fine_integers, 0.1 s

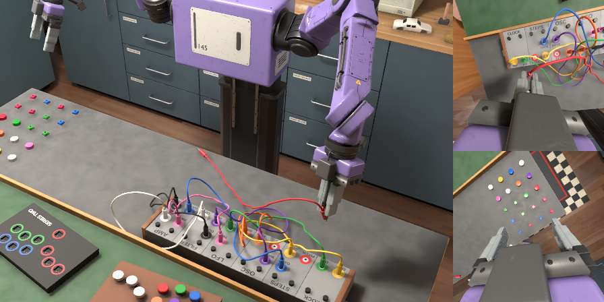R 355 -474 241, 39 -18 -90, -43 -90 0, 94. L 578 502 182, 30 0 -95, -38 -92 -12, 10. Base. Camera 1394 691 972, -70 -37 -62, -46 89 0
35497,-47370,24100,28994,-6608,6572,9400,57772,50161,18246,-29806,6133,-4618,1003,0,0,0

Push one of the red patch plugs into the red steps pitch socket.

35491,-47327,24118,28994,-6608,6571,9400,59678,48651,13482,-30173,3485,-7170,4,12,-3,2
